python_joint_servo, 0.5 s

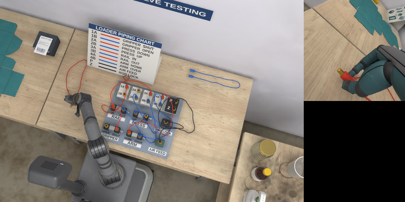R joints -36 15 2 105 41 39 -72, 367 343 73, 0 0 -100, 14 99 0, 4, tips 13 28 104, 13 50 106, 5 38 53. Torso joints 493. Base. Camera -35 -222 1957, 28 7 -96, 30 -95 2
arm.servo_j([-0.633, 0.265, 0.030, 1.839, 0.714, 0.678, -1.254])
arm.gripper.move(0.004)
arm.move_thumb(0.013, 0.028, 0.104)
arm.move_index(0.013, 0.050, 0.106)
arm.move_middle(0.005, 0.038, 0.053)
torso.move(0.493)
base.move(0.000, 0.000, 0.000)

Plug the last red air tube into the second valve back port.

arm.servo_j([-0.604, 0.370, 0.117, 1.943, 0.875, 0.441, -1.376])
arm.gripper.move(0.000)
arm.move_thumb(0.013, 0.035, 0.102)
arm.move_index(0.014, 0.042, 0.103)
